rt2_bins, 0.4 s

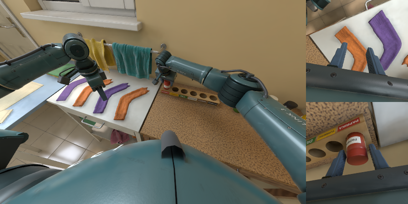R 628 -8 855, 39 -15 -91, 37 93 0, 52. L 400 287 934, 0 0 -100, 71 70 0, 43. Base. Camera 106 11 1271, 64 9 -76, 14 -99 0

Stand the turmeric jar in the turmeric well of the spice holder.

0 113 130 158 128 129 124 134 128 128 128 128 128 128 155 128 128 128
